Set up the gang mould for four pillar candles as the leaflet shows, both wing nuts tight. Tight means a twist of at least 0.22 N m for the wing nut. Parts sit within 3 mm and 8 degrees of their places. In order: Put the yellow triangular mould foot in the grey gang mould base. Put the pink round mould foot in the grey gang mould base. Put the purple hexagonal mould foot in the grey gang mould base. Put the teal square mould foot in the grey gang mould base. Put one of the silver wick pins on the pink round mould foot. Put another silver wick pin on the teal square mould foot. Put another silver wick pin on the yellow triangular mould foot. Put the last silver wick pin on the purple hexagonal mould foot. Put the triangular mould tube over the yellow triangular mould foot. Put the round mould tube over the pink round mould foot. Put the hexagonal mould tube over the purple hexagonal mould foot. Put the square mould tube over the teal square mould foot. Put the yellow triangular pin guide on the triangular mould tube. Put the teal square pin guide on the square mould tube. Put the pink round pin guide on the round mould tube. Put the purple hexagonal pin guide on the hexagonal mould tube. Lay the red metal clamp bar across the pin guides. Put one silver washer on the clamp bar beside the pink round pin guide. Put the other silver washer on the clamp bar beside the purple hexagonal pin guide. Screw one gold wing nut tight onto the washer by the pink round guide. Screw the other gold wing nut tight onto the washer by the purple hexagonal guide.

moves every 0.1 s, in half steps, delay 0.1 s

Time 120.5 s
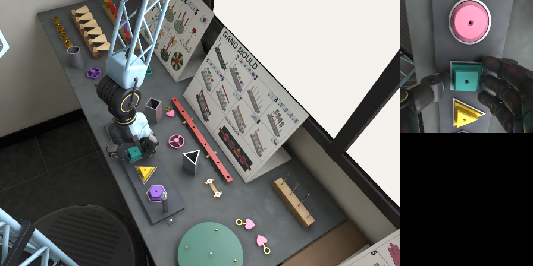C555 R460716382501600502587498549048t500464676i530532678m500535678r470533678e489539412

R500498500
R500496500r500499500
R500494500
R500486500
R500478500
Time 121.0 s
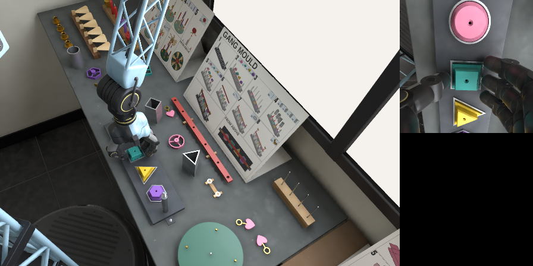C555 R460715382501600502587498549046t500464676i530533678m500533678r470534678e489539412

R500468500
R498464500
R498474500
R500490500
hold
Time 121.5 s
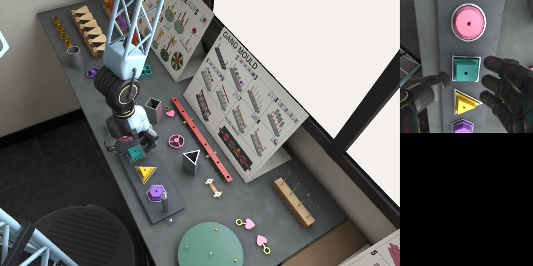C555 R460708382501600502587498549046t500464676i530533678m500533678r470533678e488531411

hold
R503480497m500499500
R515460493t500504500i500496500m500496500r500496500
R547452481502502498500t500508500i500493500m500492500r500493500
R578460466502504498500t500511500i500490500m500490500r500490500
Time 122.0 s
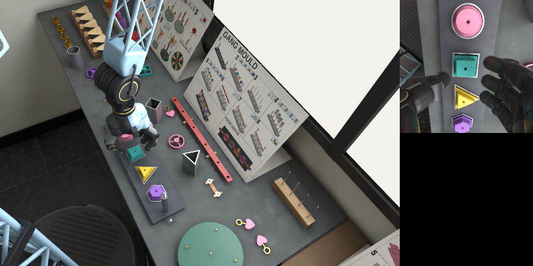C555 R461704382501600502587498549044t500465676i530532678m500532678r470533678e489526410

R601470457502506498500t500512500i500489500m500489500r500489500
R610476453502506498500t500501500i500501500m500499500r500500501
R615480454501506496500t500504499i500499500m500498500r500498500
R612482452501506496500t500502500i500498500m500498500r500498500
R614484452501506496500t500504500m500495500r500495500
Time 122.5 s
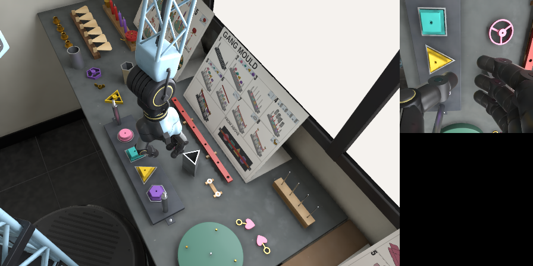C555 R486696371504600504589495545025t500475676i530524678m500523678r470524678e499513387

R614484452501508496500t500504500i500496500r500495500
R614484452501508496500t500501500i500501500m500499500r500499500
R611484455503508495500t500504499i500498500m500498499r500498499
R610486453503508493500t500500501i500499500m500499500r500498500
R612486452503508493500t500499500i500501500r500499500
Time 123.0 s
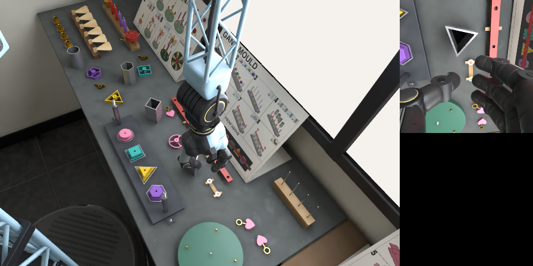C555 R519692357509600505592490538015t500480675i530520678m500518678r470519678e506507355

R615484454501508494500t500503499i500499500m500498500r500498500
R615484454501508496500t500501500m500499500r500499500
R613484454503508495500t500501500i500499500
R612484450503508493500t500504499i500498499m500498499r500498499
R612484452503508493500t500500501i500498500m500501500r500501500
